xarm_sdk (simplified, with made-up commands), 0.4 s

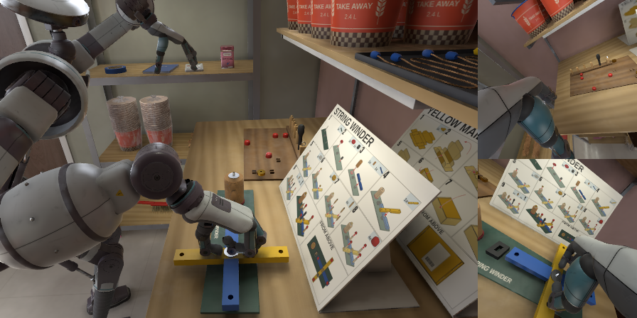R 423 -724 945, 0 0 -100, 90 -43 0, 20, tips 24 30 133, 25 87 135, 9 54 92. L 509 15 1203, 0 0 -100, -100 0 0, 119, tips 21 14 152, 30 -130 154, 6 -130 154. Camera 270 -1134 1406, 35 81 -47, 91 -41 -2
right.set_servo_cartesian([423.3, -723.6, 945.5, 179.9, -0.2, 64.6])
right.set_gripper_position(143)
right.move_thumb(23.9, 30.0, 133.2)
right.move_index(25.1, 86.8, 135.2)
right.move_middle(8.6, 53.9, 92.2)
left.set_servo_cartesian([508.5, 15.1, 1203.2, 180.0, 0.0, -90.0])
left.set_gripper_position(850)
left.move_thumb(21.5, 13.6, 151.9)
left.move_index(29.9, -129.6, 153.6)
left.move_middle(5.8, -130.1, 154.5)

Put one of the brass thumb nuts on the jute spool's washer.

right.set_servo_cartesian([426.8, -721.8, 962.4, 179.9, -0.2, 65.1])
right.move_thumb(24.0, 30.0, 133.2)
right.move_index(25.1, 86.9, 135.2)
